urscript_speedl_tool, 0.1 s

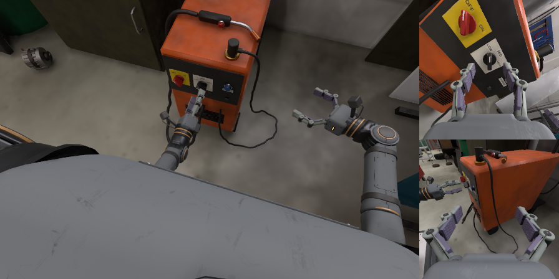R 301 604 365, -69 24 68, 71 5 70, 106. L -48 707 445, 29 2 96, 47 -87 -13, 61. Camera 1208, 0 93 36, 100 0 0

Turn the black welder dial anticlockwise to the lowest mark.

speedl(in_tool([0.000, 0.000, 0.000, 0.00, 0.00, 0.00]), a=5) # right
rq_move(0) # right
speedl(in_tool([0.000, 0.001, -0.168, -0.01, 0.01, 0.03]), a=5) # left
rq_move(39) # left
